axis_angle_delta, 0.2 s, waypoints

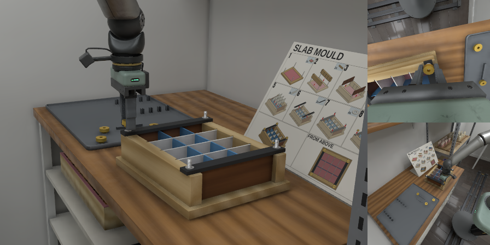R 489 34 108, 0 0 -100, 9 100 0, 27. Base. Camera 128 -878 400, 46 84 -29, 88 -48 2

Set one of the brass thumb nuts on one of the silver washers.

position: 0.1 0.0 0.0; rotation: -0.28 -0.92 -0.28 0.1; gripper: 4.0
base: 0.0 0.0 0.0
